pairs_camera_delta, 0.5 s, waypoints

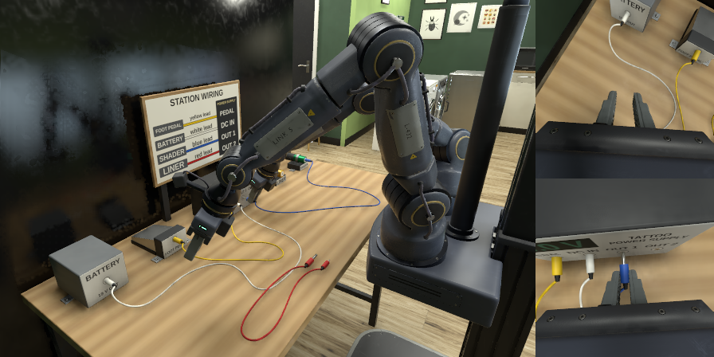R -53 69 1173, -37 72 59, 56 -33 76, 12. L -160 152 723, -46 78 43, 18 -39 90, 24. Base. Camera 1398, -1 -92 -39

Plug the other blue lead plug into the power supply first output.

R: position x=-21 y=-6 z=+13 rotation rx=+0.2 ry=-0.1 rz=+0.3 grip=-12 | L: position x=+0 y=+0 z=+0 | base forward=+0 left=+0 turn_left=+0.0
